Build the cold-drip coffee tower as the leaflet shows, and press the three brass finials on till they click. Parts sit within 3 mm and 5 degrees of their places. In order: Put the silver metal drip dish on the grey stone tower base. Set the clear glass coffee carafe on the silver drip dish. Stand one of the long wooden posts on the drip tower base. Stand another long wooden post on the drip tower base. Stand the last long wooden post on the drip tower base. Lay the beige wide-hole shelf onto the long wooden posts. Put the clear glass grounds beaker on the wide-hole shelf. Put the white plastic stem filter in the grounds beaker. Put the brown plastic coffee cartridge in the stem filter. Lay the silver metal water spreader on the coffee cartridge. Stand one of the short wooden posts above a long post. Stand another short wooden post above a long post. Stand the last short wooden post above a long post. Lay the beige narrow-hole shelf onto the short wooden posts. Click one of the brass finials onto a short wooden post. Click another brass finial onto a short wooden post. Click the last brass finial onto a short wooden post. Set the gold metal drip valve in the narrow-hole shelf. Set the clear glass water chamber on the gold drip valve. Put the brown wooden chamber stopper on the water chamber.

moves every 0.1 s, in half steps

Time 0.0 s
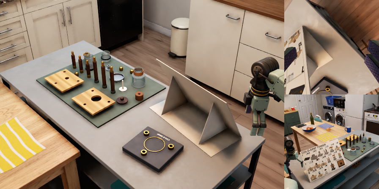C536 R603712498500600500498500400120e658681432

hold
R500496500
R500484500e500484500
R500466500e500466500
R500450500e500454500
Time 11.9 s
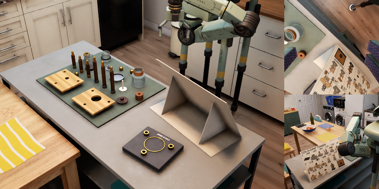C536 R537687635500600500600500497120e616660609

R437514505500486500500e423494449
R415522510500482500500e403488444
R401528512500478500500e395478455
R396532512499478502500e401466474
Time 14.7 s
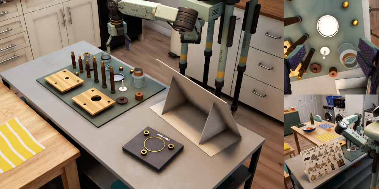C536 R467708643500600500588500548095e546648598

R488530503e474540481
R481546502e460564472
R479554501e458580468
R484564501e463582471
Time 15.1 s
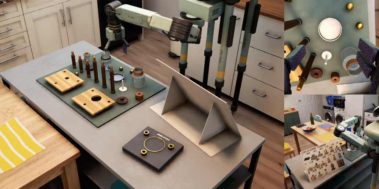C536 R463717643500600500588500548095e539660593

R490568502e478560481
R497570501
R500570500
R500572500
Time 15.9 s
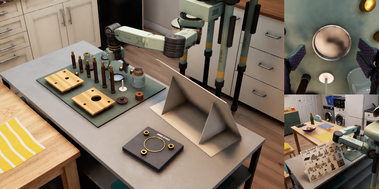C536 R462746643500600500588500548095e534677589

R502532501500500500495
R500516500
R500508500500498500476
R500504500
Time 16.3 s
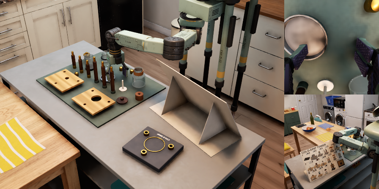C536 R462750643500600500588500548085e533679588

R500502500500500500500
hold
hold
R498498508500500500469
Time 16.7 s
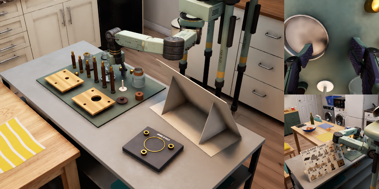C536 R462750643500600500588500548071e533679588

R497496519
R497494525
R501492525
R508494520
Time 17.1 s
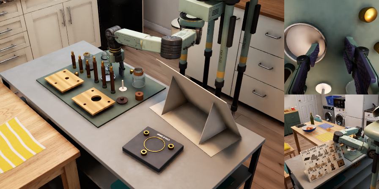C536 R462749648500600500588500548043e530678590

R517498515
R521500512
R521500512
R521500512
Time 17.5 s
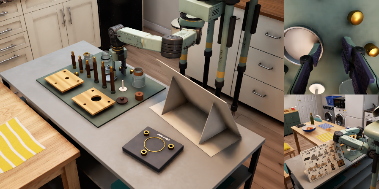C536 R466749651500600500588500548040e531677589

R519498511501500498540
R509488504501500498540
R495476497500500500540
R479472488500500500540
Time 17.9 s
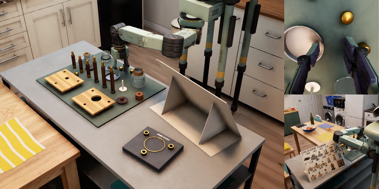C536 R468747652500600500588500548050e532676589

R470478483500500500540
R461486479500500500537
R458492477
R463496480
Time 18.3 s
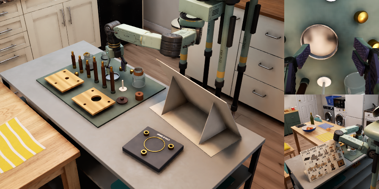C536 R460743648500600500588500548085e530675591

R470496483
R482498491
R493500496
hold
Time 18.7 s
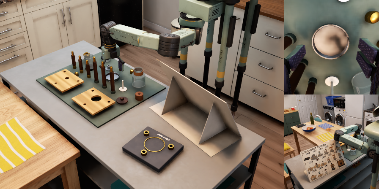C536 R456743645500600500588500548095e528676591

hold
hold
Re504474506
Re506450514
Re506438521
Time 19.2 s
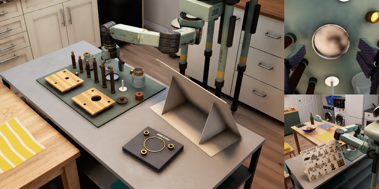C536 R456743645500600500588500548095e529671593

Re506438523
Re506440525
hold
hold
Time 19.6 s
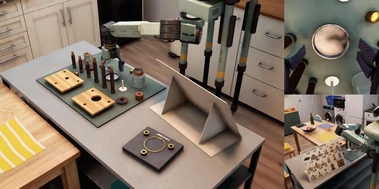C536 R456743645500600500588500548095e529660597

hold
R498516499e495520491
R498532499e490542484
R498536499e491548482
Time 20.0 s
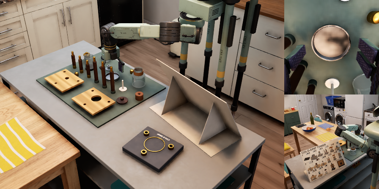C536 R456746645500600500588500548095e528664595

R500530500500500500494e494542486
R499518502e496530489
R499510502500500500475e497524492
Re498514495
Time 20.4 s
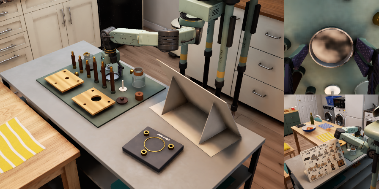C536 R456750645500600500588500548085e527671593

R500502500
hold
hold
R502484496500500500490
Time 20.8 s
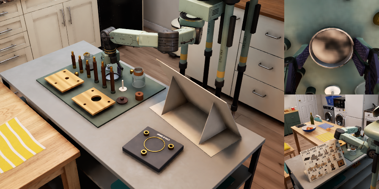C536 R456750645500600500588500548080e527672593

R504462493
R504430487500498500500e522498491
R507406481500496500500e526492493
R508392479500496500500e523494494
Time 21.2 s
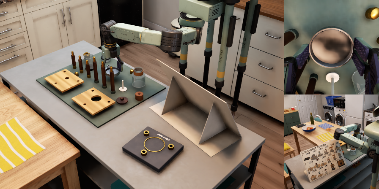C536 R457738643500600500587500549080e531670592

R509384478500496500500e520490496
R511386478501496498500e517480502
R510390474499494497500e518462509
R513406469498494499500
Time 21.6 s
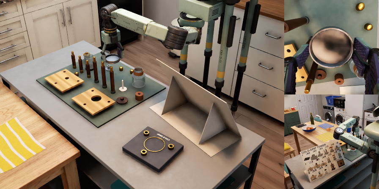C536 R459715638500600501585500552080e536666592

R518428458500492500500
R528462434500488500500
R536484413500484500500
R542498396498480499500
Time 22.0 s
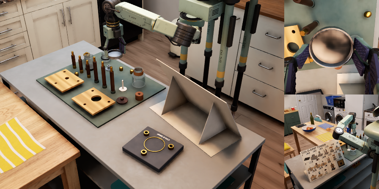C536 R464705626500600500581500559080e545663590

R544502392499480497500
R545506390501480498500
R546508391500480500500
R546514391498480499500e566502497
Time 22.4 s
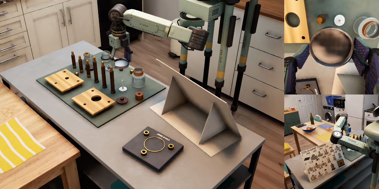C536 R473706603500600501572499570080e559666587

R545520395498480499500e558500499
R542522396498480499500
R546524393498480499500
R545524395500480500500
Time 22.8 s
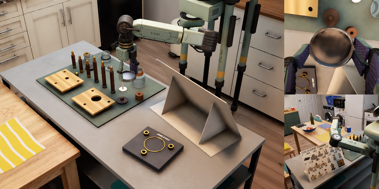C536 R482710581500600501561499579080e570668586

R545524395500480500500
R545522395498480499500
R544522397498480499500
R543522394497480501500
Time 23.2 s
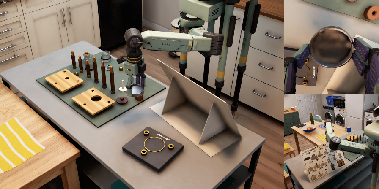C536 R491715559501600501549499587080e575672585

R542524396497482501500
R545524395498482499500
R546524393498480499500
R543522394498480499500
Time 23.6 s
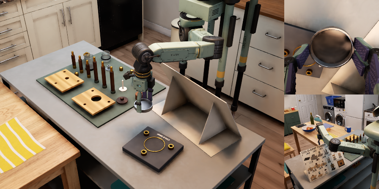C536 R500720537500600501537499593080e575676584

R542524396498480499500
R540522399497482501500
R538522403497482501500
R531516424498486499500
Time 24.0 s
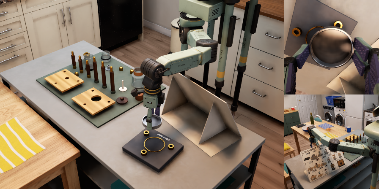C536 R509725516500600502524498597080e568679583

R517512451498490499500
R506504474
hold
R498498499
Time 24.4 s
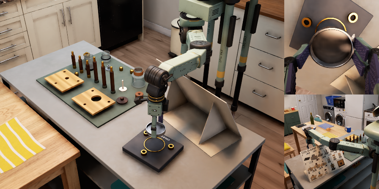C536 R512727510500600501519499598080e562681582

hold
hold
Re500486504
Re496470507
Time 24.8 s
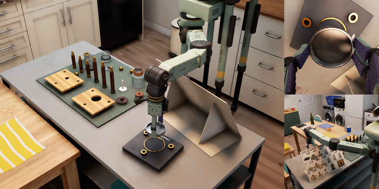C536 R512727510500600501519499598080e562680582

Re497462512
Re493464510
Re490464511
Re488466512
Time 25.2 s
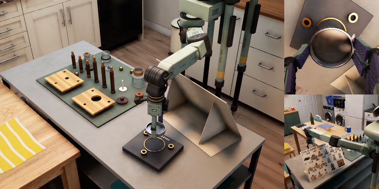C536 R512727510500600501519499598080e561672585

Re485468513
Re483470512
Re480470513
Re478470514
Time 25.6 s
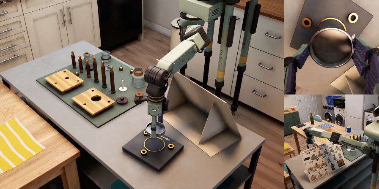C536 R512727510500600501519499598080e558666587

Re478474514
Re476476513
hold
hold
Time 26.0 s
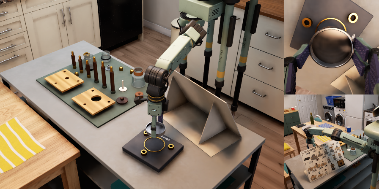C536 R512726510500600501519499598080e553661589

hold
R498512499
R498526499498500499500
R496544500e514514494
